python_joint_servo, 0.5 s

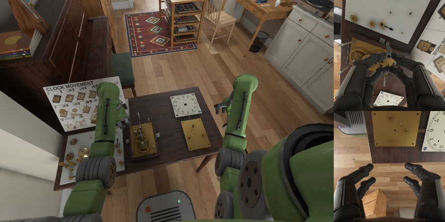R joints 30 -14 63 65 64 -152 34, 432 -399 208, 0 0 -100, 100 0 0, 69, tips 18 -43 147, 18 42 147, -18 42 147, -18 -42 146. L joints -8 2 52 50 48 -132 -104, 548 134 166, 0 0 -100, 94 34 0, 7, tips 19 10 146, 18 -13 146, -18 -4 146, -18 6 146. Torso joints 806. Base. Camera 104 -17 861, 55 -12 -82, -21 -98 0
right.servo_j([0.520, -0.243, 1.103, 1.138, 1.114, -2.660, 0.593])
right.gripper.move(0.069)
right.move_thumb(0.018, -0.043, 0.147)
right.move_index(0.018, 0.042, 0.147)
right.move_middle(-0.018, 0.042, 0.147)
right.move_ring(-0.018, -0.042, 0.146)
left.servo_j([-0.135, 0.042, 0.912, 0.872, 0.840, -2.300, -1.821])
left.gripper.move(0.007)
left.move_thumb(0.019, 0.010, 0.146)
left.move_index(0.018, -0.013, 0.146)
left.move_middle(-0.018, -0.004, 0.146)
left.move_ring(-0.018, 0.006, 0.146)
torso.move(0.806)
base.move(0.000, 0.000, 0.000)

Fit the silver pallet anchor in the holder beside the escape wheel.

right.servo_j([0.521, -0.245, 1.105, 1.139, 1.116, -2.661, 0.593])
right.gripper.move(0.070)
right.move_thumb(0.018, -0.043, 0.146)
right.move_index(0.018, 0.043, 0.147)
right.move_middle(-0.018, 0.043, 0.147)
right.move_ring(-0.018, -0.043, 0.146)
left.servo_j([-0.306, 0.298, 0.782, 0.684, 0.775, -2.200, -1.705])
left.gripper.move(0.000)
left.move_thumb(0.019, -0.002, 0.140)
left.move_index(0.018, 0.005, 0.137)
left.move_middle(-0.018, 0.015, 0.136)
left.move_ring(-0.018, -0.012, 0.136)
